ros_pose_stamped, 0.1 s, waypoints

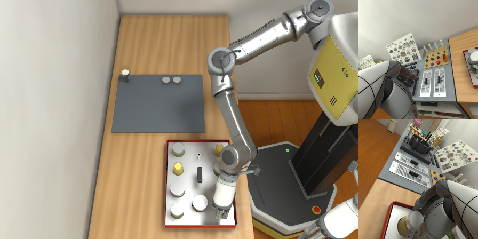R 559 249 87, 0 0 -100, 56 83 0, 32, tips 14 25 134, 26 73 135, 6 73 135, -12 47 60. L 384 449 362, 0 0 -100, -95 -30 0, 104, tips 9 10 133, 25 -112 135, 6 -113 135, -11 -113 131. Base. Camera 809 595 1268, -13 -54 -83, -97 24 0
right_pose: {position: {x: 0.5585, y: 0.2487, z: 0.0870}, orientation: {x: 0.291, y: 0.957, z: 0.000, w: 0.001}}
right_gripper: {position: 0.0323}
right_thumb: {thumb_x: 0.0143, thumb_y: 0.0245, thumb_z: 0.1342}
right_index: {index_x: 0.0256, index_y: 0.0729, index_z: 0.1353}
right_middle: {middle_x: 0.0063, middle_y: 0.0731, middle_z: 0.1353}
right_ring: {ring_x: -0.0115, ring_y: 0.0470, ring_z: 0.0601}
left_pose: {position: {x: 0.3839, y: 0.4493, z: 0.3617}, orientation: {x: 0.805, y: -0.593, z: 0.000, w: 0.002}}
left_gripper: {position: 0.1037}
left_thumb: {thumb_x: 0.0088, thumb_y: 0.0099, thumb_z: 0.1331}
left_index: {index_x: 0.0249, index_y: -0.1125, index_z: 0.1348}
left_middle: {middle_x: 0.0065, middle_y: -0.1126, middle_z: 0.1353}
left_ring: {ring_x: -0.0114, ring_y: -0.1132, ring_z: 0.1313}
base: {forward: 0.0000, left: 0.0000, turn_left: 0.000}

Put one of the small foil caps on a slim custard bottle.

right_pose: {position: {x: 0.5583, y: 0.2484, z: 0.0827}, orientation: {x: 0.291, y: 0.957, z: 0.001, w: 0.001}}
right_gripper: {position: 0.0182}
right_thumb: {thumb_x: 0.0150, thumb_y: 0.0378, thumb_z: 0.1318}
right_index: {index_x: 0.0247, index_y: 0.0679, index_z: 0.1343}
right_middle: {middle_x: 0.0069, middle_y: 0.0671, middle_z: 0.1332}
right_ring: {ring_x: -0.0110, ring_y: 0.0463, ring_z: 0.0602}
left_pose: {position: {x: 0.3840, y: 0.4494, z: 0.3616}, orientation: {x: 0.801, y: -0.598, z: 0.000, w: 0.001}}
base: {forward: 0.0007, left: -0.0005, turn_left: 0.001}
